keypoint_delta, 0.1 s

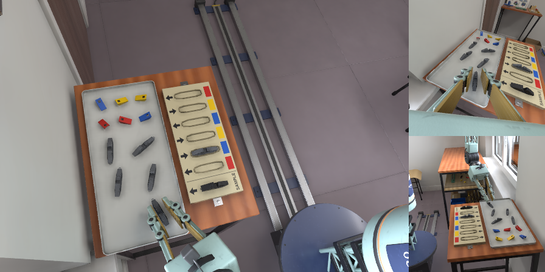R -8 745 125, -44 60 67, 84 0 55, 28. Base. Camera 805, 12 91 40, 99 -13 0

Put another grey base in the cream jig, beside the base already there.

R500502500500500500500500500 B500500500
